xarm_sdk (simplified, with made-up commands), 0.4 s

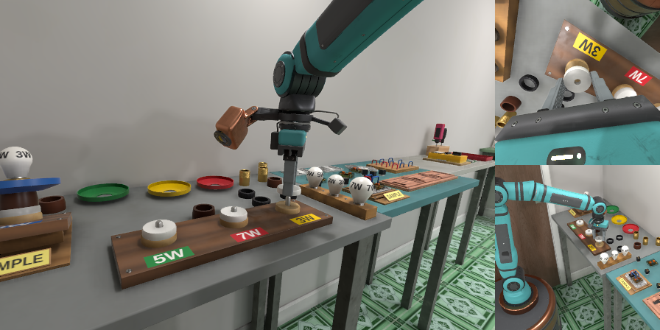R 619 -103 828, 0 -1 -100, -70 71 0, 49. Camera 226 237 978, 84 -50 -21, -50 -87 5
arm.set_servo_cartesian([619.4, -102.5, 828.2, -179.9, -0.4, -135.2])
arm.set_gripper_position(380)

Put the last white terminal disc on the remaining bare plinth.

arm.set_servo_cartesian([619.5, -103.4, 810.7, -180.2, 0.3, -135.2])
arm.set_gripper_position(339)
